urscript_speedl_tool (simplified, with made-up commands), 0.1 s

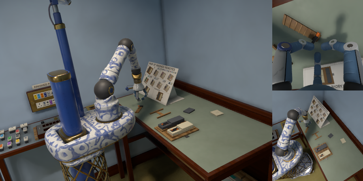R -58 702 1705, 0 100 -1, 30 1 95, 19, tips 0 -17 132, 15 9 132, -16 9 133. Base. Camera 760, -4 34 94, 99 13 0

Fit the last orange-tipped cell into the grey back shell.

speedl(in_tool([0.005, 0.001, 0.005, 0.00, 0.00, 0.00]), a=5)
rq_move(220)
set_thumb([0.000, 0.000, 0.000])
set_index([0.000, 0.000, 0.000])
set_middle([0.000, 0.000, 0.000])
set_base([0.000, 0.000, 0.00])
